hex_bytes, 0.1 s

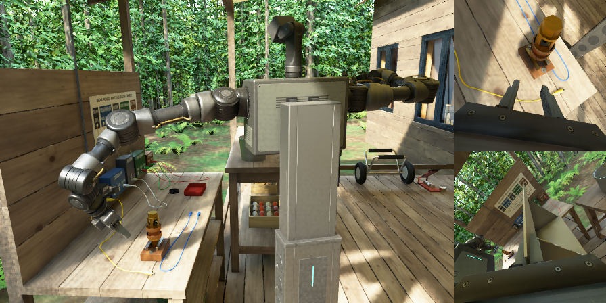R 505 106 1732, -94 29 16, 29 50 81, 3. L -385 526 1057, 40 83 39, 70 0 -72, 43. Base. Camera 1471, -1 23 97, 100 3 0

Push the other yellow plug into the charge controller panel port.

800800800800800800FFF7AA8DE8287957F88A89AD800800800
